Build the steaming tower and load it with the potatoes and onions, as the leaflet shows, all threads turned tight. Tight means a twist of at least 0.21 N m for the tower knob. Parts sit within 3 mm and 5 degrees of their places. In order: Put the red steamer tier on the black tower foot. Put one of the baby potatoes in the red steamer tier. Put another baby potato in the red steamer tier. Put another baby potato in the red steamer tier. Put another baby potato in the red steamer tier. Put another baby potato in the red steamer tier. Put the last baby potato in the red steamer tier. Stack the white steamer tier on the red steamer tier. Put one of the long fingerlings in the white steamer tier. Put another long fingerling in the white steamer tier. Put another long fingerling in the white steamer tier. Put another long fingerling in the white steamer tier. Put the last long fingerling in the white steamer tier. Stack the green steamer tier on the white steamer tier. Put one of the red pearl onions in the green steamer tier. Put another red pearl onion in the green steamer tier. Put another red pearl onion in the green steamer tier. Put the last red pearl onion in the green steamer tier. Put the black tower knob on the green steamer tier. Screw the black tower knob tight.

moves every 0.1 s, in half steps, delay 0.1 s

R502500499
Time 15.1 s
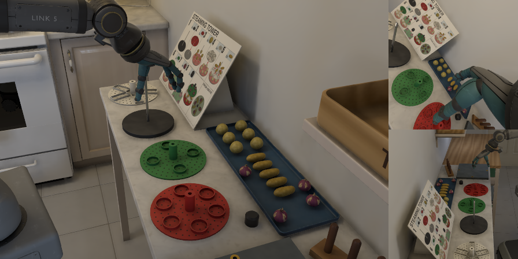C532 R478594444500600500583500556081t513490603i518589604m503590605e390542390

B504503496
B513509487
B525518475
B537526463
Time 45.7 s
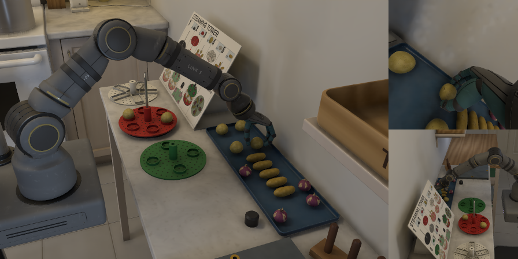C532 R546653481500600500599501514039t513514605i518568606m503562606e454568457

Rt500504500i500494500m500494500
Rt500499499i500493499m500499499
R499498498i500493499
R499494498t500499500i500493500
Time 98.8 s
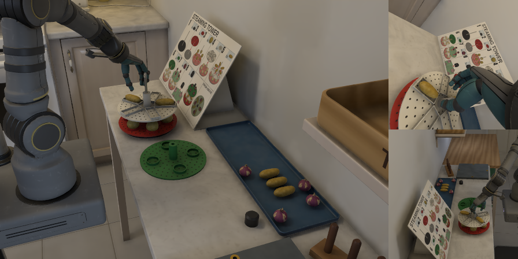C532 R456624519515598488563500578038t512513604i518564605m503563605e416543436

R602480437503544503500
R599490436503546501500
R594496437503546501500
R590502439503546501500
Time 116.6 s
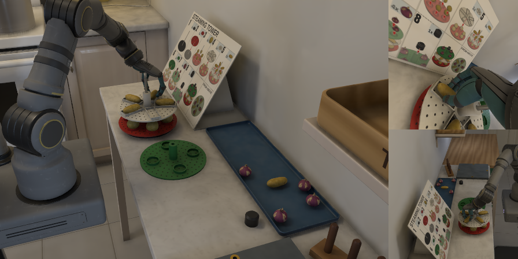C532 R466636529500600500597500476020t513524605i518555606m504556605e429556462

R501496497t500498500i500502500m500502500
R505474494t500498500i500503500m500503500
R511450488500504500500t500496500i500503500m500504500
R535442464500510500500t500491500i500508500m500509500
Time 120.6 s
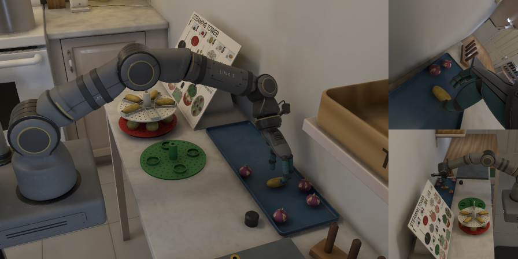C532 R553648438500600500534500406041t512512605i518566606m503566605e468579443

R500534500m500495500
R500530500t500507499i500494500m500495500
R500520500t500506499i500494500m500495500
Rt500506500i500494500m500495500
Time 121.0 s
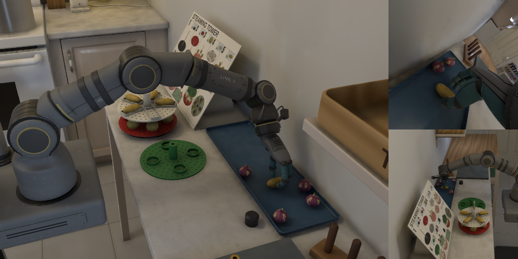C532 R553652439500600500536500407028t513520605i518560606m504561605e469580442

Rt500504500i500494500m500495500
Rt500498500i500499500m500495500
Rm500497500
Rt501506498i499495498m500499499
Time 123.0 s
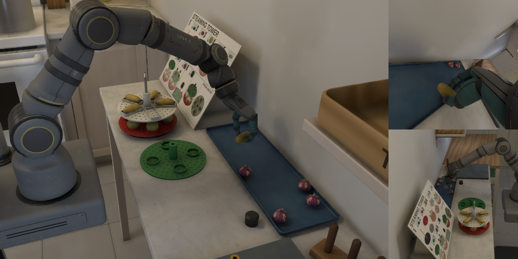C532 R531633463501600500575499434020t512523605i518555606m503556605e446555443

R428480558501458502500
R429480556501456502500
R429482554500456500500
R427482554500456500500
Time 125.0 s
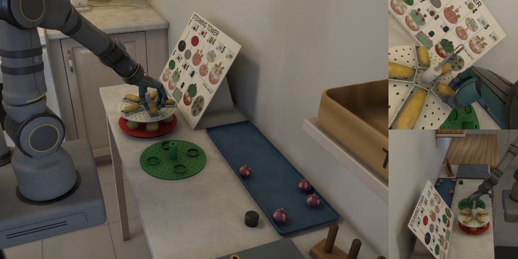C532 R468635502500600500593500538020t513524605i518555606m503556605e415543433

hold
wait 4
R504498499
hold
hold
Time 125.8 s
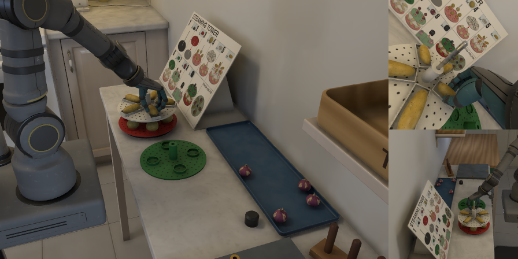C532 R468636502500600500593500538020t513524605i518555606m503556605e416543433

hold
R501500497t500505499i500496499
R501502497t500502500i500499500m500499500
Rt500499500i500501500m500501500
R502496499t500499500i500502500m500502500
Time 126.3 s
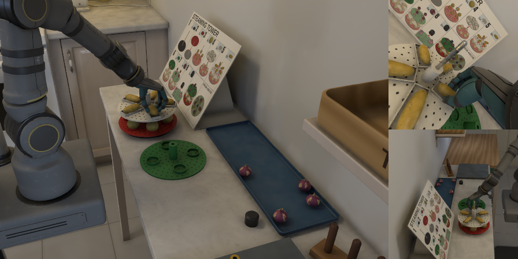C532 R468636502500600500593500537021t512523605i518555606m503556605e416543433

R502478499500504500500t500498500i500502500m500503500
R502458499500510500500t500498500i500503500m500503500
R497448499500522500500t500493500i500507500m500507500
R496450499500532500500t500493499
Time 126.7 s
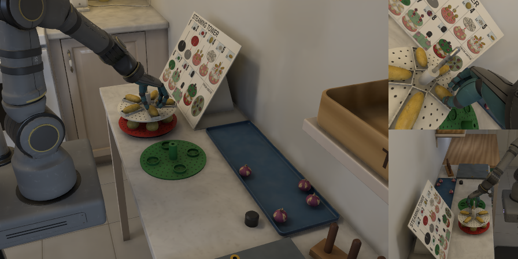C532 R468632502500600500594500534025t512521605i518558606m503559605e415543432

R492456500500540500500m500503500
R488462502500544500500
R482468503500544500500
R480472502500546500500
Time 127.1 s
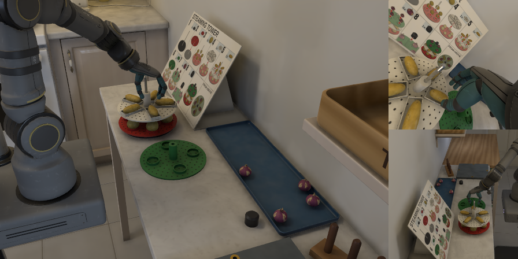C532 R466625502500600500599500511036t512515604i518564606m503564605e413543431

R478478503500544500500t501500500
R476482503500544500500
R474488504500544500500
R472492505500546500500
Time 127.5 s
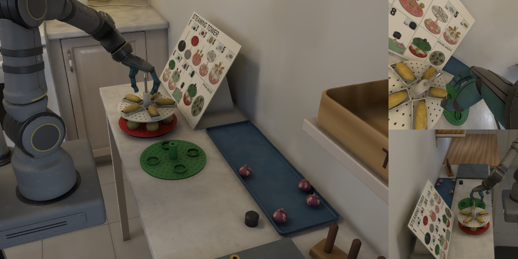C532 R462621503500600500599500485037t513515604i518564606m503563605e415543434

R470498505500544500500
R470504505499544503500
R472510505499544503500
R476516503500546500500
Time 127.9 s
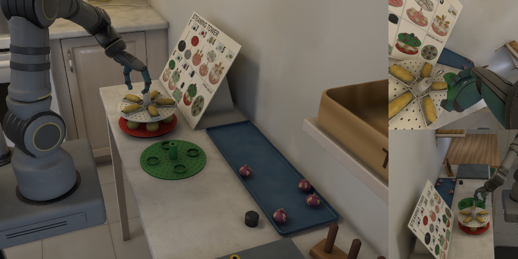C532 R457621504500600500591500459037t513515604i518564606m503563605e419544440

R478524503500544500500
R482530502500544500500
R487538500500544500500
R494542500500542500500
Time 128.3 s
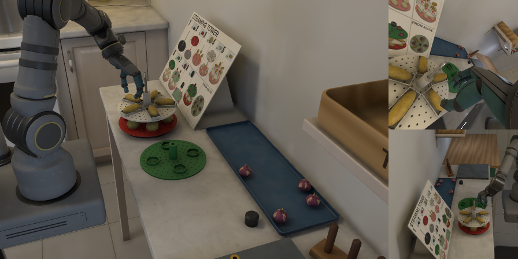C532 R453625505500600500577500436037t513515604i518564606m503563605e423547447

R497548499500530500500
R500548500501518502500e525518528
R500542500
R501530497
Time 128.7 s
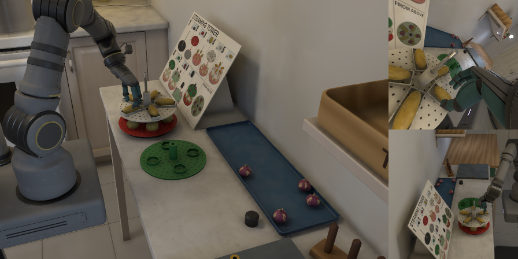C532 R452633505500600500564500423037t513515604i518564606m503563605e427550453

R501518497
hold
hold
hold
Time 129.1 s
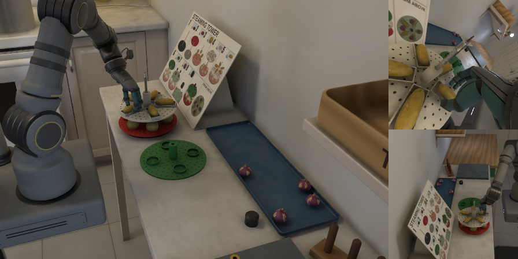C532 R452636505500600500564500423037t513515604i518564606m503563605e429551455

Rt500503500i500496499m500497500
Rt500505500i500494499m500495500
Ri500494500
Rt500504500i500496500m500495500
Rt500504500i500497500
hold
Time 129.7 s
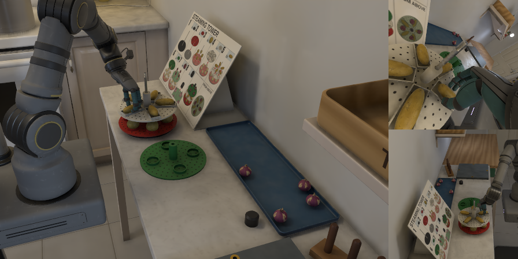C532 R452636505500600500564500423027t513519604i518558605m503558605e429551455

Rt500501500
Rt500504499i500496499m500498499
Rt499500500i499500500m500499500
Rt500504500i500498500m500499500
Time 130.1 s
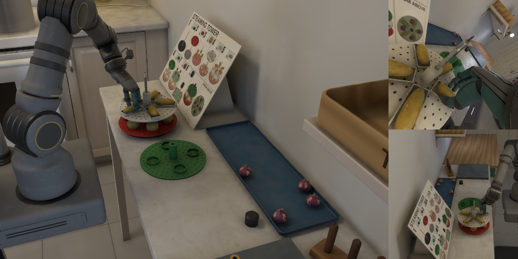C532 R452636505500600500564500423022t513522604i518556605m503556605e429551455

Rt500504500m500499500
Ri500498500
Rt500504499i500497499m500498499
R502498499t500503500i500498500m500498500
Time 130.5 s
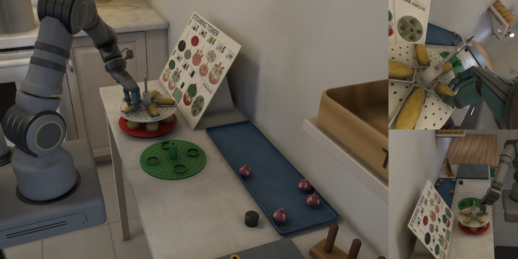C532 R452636505500600500564500423019t513524604i518555605m503555605e429551455

R501498502t500502500
Rt500501500i500499500
R501500502
Rm500499500
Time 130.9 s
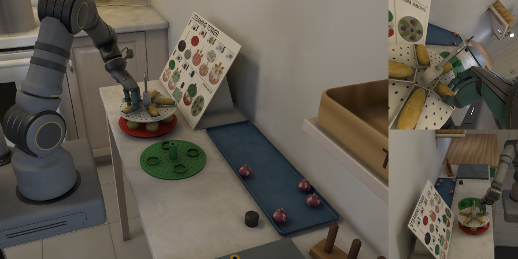C532 R452636505500600500564500423019t513523605i518554605m503555605e429552455

Rt500501500i499500500
hold
hold
Rt500501500
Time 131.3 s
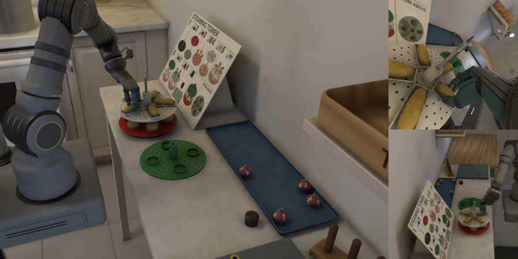C532 R452636506500600500564500423019t513523605i517554605m503555605e429552455

Rt500501500i501500500m500501500
Rt500499500i501501500
Rt500498500i501502500m500502500
Rt500497500i500503500m500503500
Rt500496500i500503500m500503500
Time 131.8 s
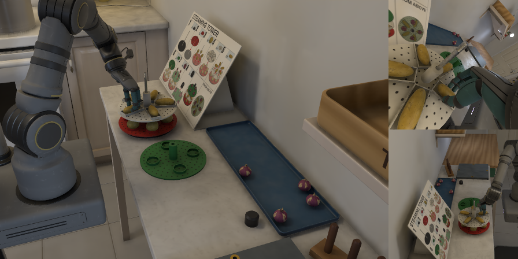C532 R452636506500600500564500423021t513522605i518555605m503556606e429552455

Rt500492500i500508500m500508500
Rt500490500i500510500m500510500
Ri500509500
hold
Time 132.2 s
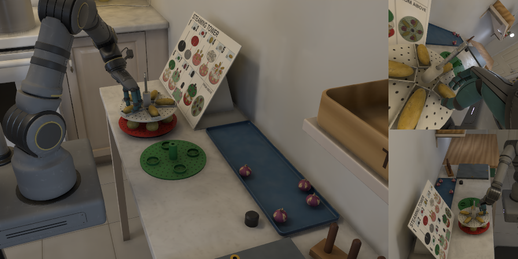C532 R452636506500600500564500423035t513515605i518563605m503563606e429552455

hold
hold
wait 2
R501484497500498500500
R503460497498498501500
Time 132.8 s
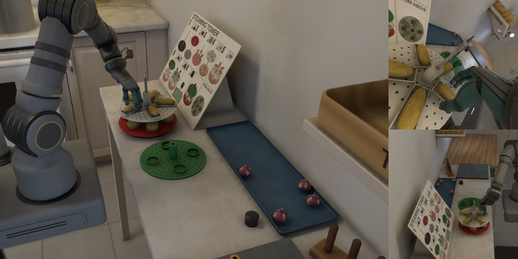C532 R452636506500600500564500423045t513510605i518568605m503568606e429552455

R519440481494494506500
R545436455488488514500
R570452430481484521500
R584474413476480524500
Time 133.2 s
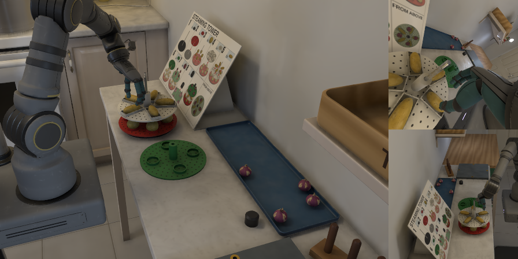C532 R456627501495600496568500426045t513510605i518568605m503568606e428549451

R589496409474478525500
R587512410472476523500
R586526413472476523500
R586538413469474522500
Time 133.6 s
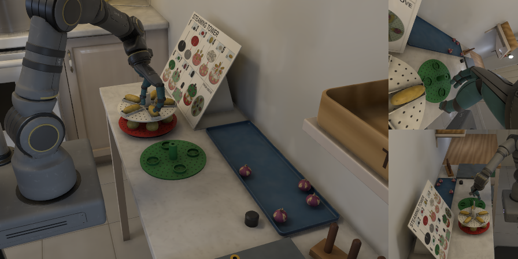C532 R470626485482596479577500436045t513510605i518568605m503568606e429547445

R579550419471476520500
R570562428474480517500
R551562449481486512500
R530554470488490508500
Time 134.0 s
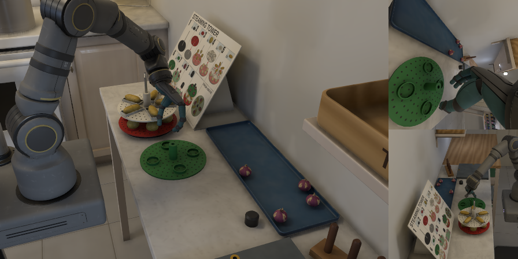C532 R483635471475588460585500447045t513510605i518568605m503568606e435550445

R515536487493494504500
R505518494
hold
hold
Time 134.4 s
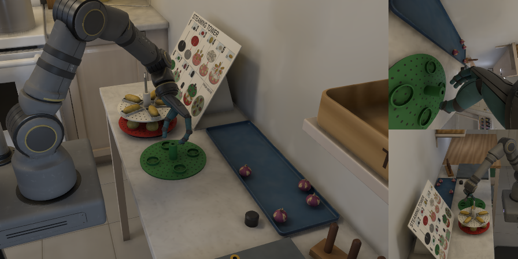C532 R486641469474586455586500450045t513510605i518568605m503568606e440553447

hold
R500518500t500503500i500497500m500497500
R500536500t500505500i500495500m500494500
R500548500
R500544500t500505500i500495500m500494500e524518509
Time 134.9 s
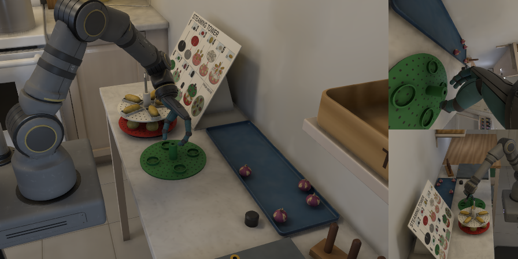C532 R485644469474586456586500450041t513512605i518565605m503565606e441553448

R499528498t500505500i500495500m500494500
Rt500506500i500495500m500494500
Rt500506500i500495500m500494500
Rt500506500i500495500m500494500
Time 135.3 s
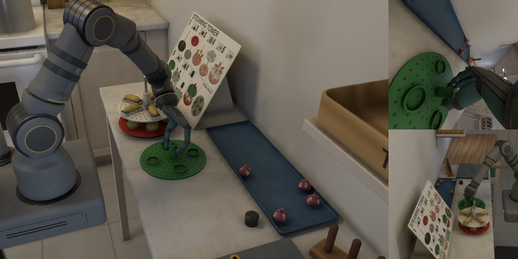C532 R485649469474586455586500450028t513518605i518560605m503558606e444556450

R502500499t500506500i500495500m500494500
Rt500506500i500495500m500494500
Rt500501499i500494500m500499499
Rt500506498i500498499m500497498
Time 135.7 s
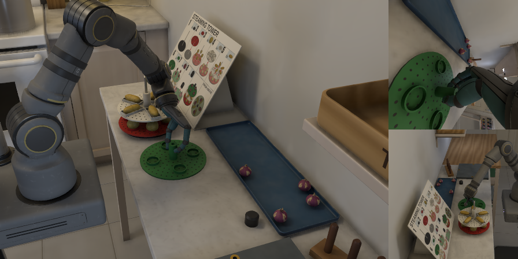C532 R485649469474586456586500450019t513522606i518554606m503553606e444556450

Rt501512497i499495498m500496498
Rt501518495i499493497m500494498
R500494500t501519495i499491497m500493498
R499488498
R499468498
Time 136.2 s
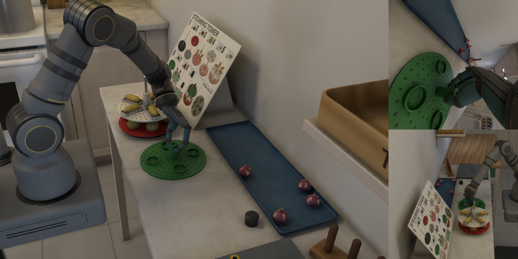C532 R485649469474586456586500450016t513524605i518553605m503553606e444556450

R500446500500498500500
R501412502
R498386507500496500500
R494368514500494500500
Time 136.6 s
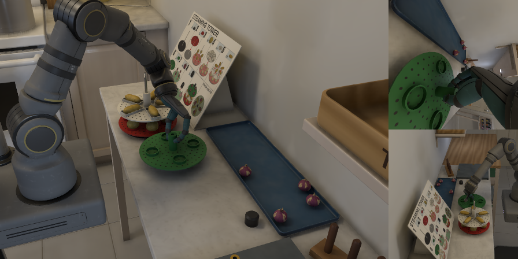C532 R485639469474586455587500450016t513524605i517553605m503553606e440553447

R490364522500492500500
R485368532498492501500
R480372542498492501500
R473378554500492500500
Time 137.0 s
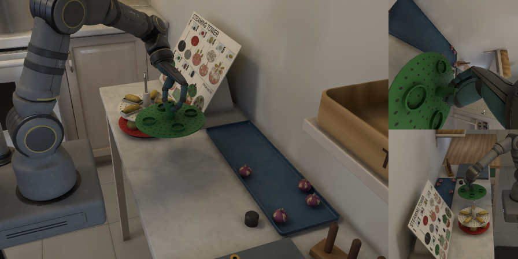C532 R483616473477586454589500454016t513524605i517553605m503553606e431547442

R466386567500492500500
R462398579500492500500
R458412586498492501500
R460434586500494500500
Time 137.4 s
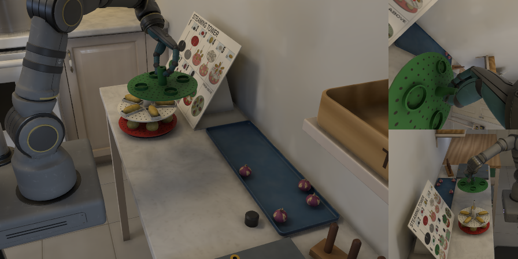C532 R477597485479586453591500459016t513524605i517553605m503553606e429547444

R462452579501494502500e506526559
R464468574e478526570
R463482576499496503500t500516495m501492497e453530584
R459496584500494500500e437542595
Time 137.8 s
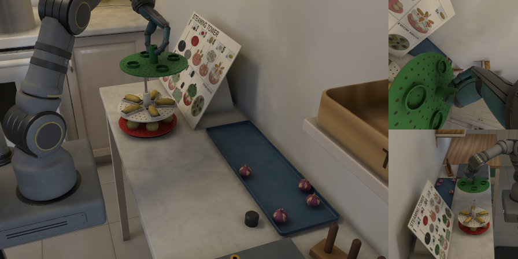C532 R471588499480586453592501462016t513524605i517553605m503553606e430551454

R459514584e438550589
R464540572501494497500e452546567
R474556550501494497500
R487554527
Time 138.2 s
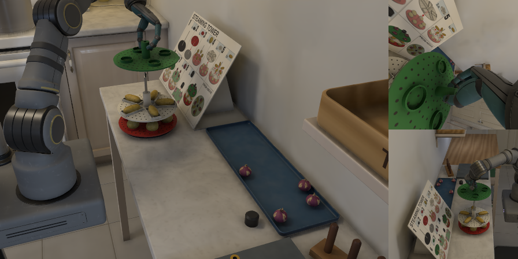C532 R464592514481586452594501465016t513524605i517553605m503553606e420559469

R497538509
R501522502500500500500
R501512497
hold
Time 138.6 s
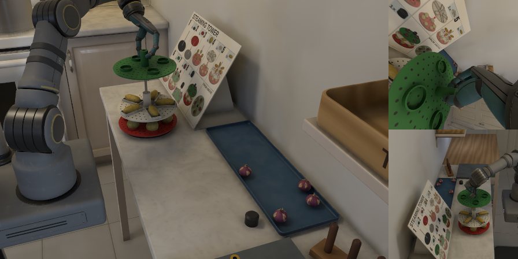C532 R463599516482586452594500466016t513524605i517553605m503553606e419561471

hold
hold
R502506499
R502514499501498502500
R502522499
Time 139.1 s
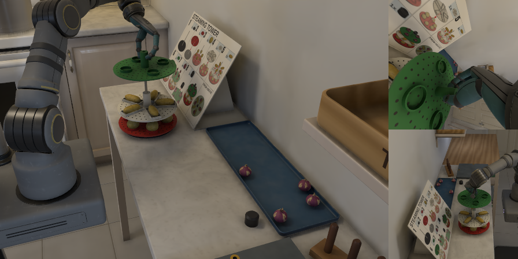C532 R463600516482586452594500466016t513524605i517553605m503553606e419561471

R501524497
R501524497
R501526497
R501540497
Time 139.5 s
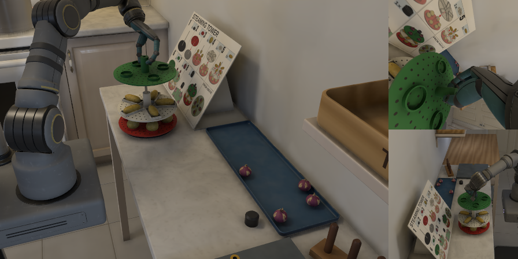C532 R463604516482586452594501467016t513524605i517553605m503553606e419561471

R502556499
R502564499
R502562499502500499500
R501548497
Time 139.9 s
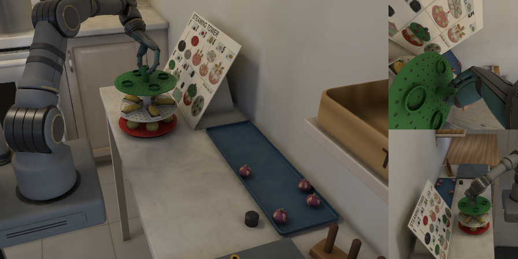C532 R463613516482586451594501467016t513524605i517553605m503553606e418562472

R501534497
hold
hold
hold
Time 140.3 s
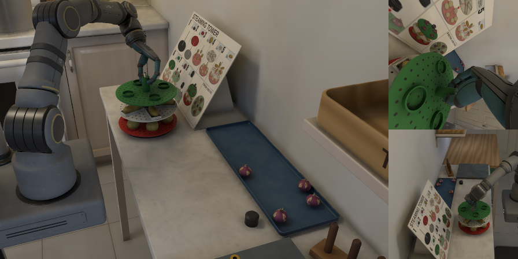C532 R463620516482586452594501467016t513524605i517553605m503553606e418562473

hold
R501500497t499508498i500495499m501496498
R501502497t499500500i500499500m500499500
Rt500499500i500501500m500501500
Rt500499500i500502500m500502500
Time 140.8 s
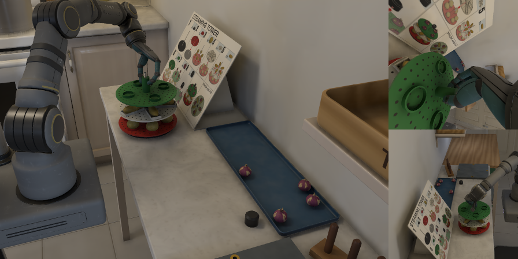C532 R463620516482586452594501467018t512523605i518553605m503553606e418562473

R502500499t501499500i500503500m500503500
R503496501t501498500i500503500m500503500
R507476510t501493499i500508500m500509499
R514454519t500489499i500513500m500513499
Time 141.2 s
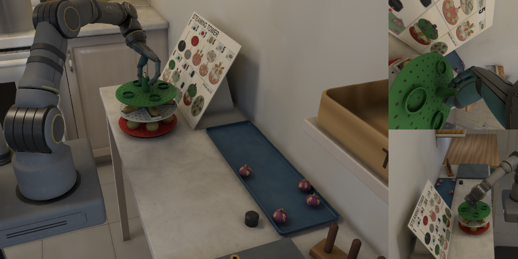C532 R463620516482586452594501467023t513521605i518557605m503556606e418562473

R538434515502500499500t500489499i500512500m500512499
R563430499506498498500t500493500i500507500
R587446469508498498500
R601468439510498497500
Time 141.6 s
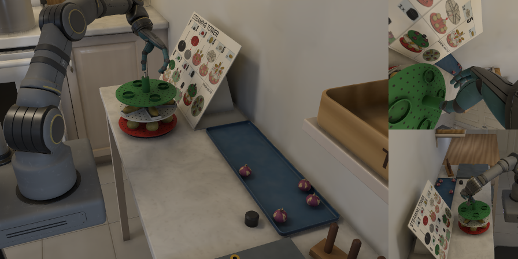C532 R470610518483587454594501467046t513510604i518569605m503569605e421564474

R607492419511500496500
R606504410511500496500
R603512407513498494500
R603516407513498494500
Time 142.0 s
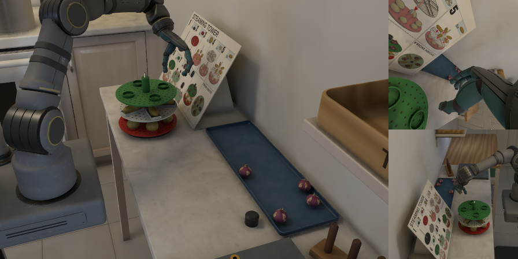C532 R488608505485590459595501467047t513509605i518569605m503569605e425558467

R600520404515498493500
R598524405515498495500
R597526403515498495500
R596528403515498495500
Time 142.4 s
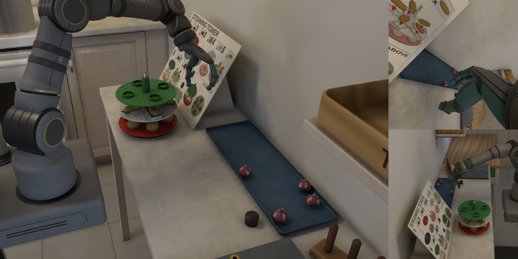C532 R505612489488594467595501469047t513509605i518569605m503569605e428553458

R596528403515498493500
R596530403515498493500
R596532403515498493500
R595534401515500495500
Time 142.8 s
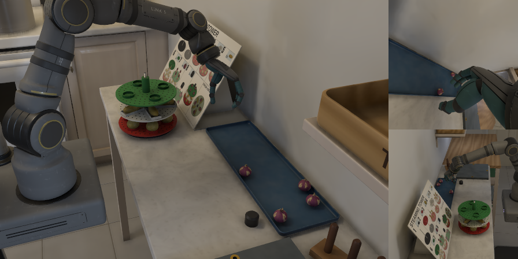C532 R522617473491596475595501470047t513509605i518569605m503569605e433552453

R593534402515498495500
R593534402515498495500
R591538403515498493500
R591540403515500493500
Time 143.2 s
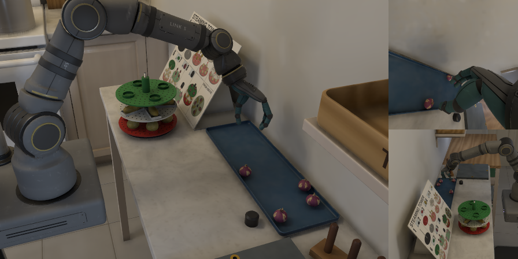C532 R538623456494598484596501471047t513509605i518569605m503569605e441554449

R592542404515498493500
R592542404513498496500
R590546405513498496500
R589550408513500496500
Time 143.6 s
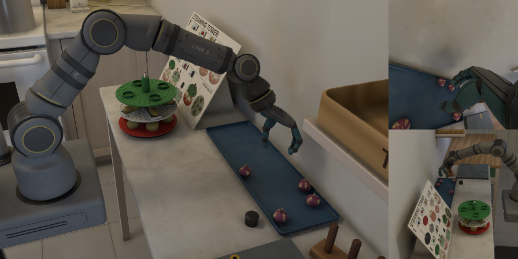C532 R554631440497600492596501471047t513509605i518569605m503569605e453559444

R583556411511500495500
R579560419509498495500
R560560437507498496500
R539554458
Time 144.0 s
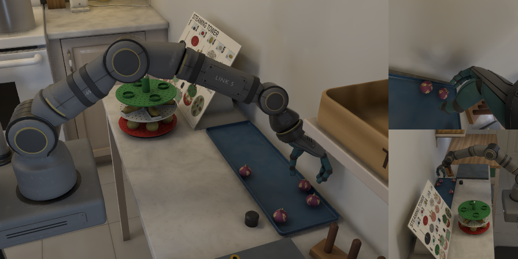C532 R568640424499600498596500472047t513509605i518569605m503569605e466571434

R519534479504500499500
hold
R502504499502500499500
hold
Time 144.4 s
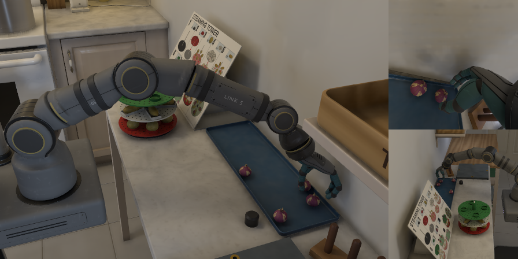C532 R571646420499600500596501472047t513509605i518569605m503569605e470578430

hold
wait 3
R498498501
hold
hold
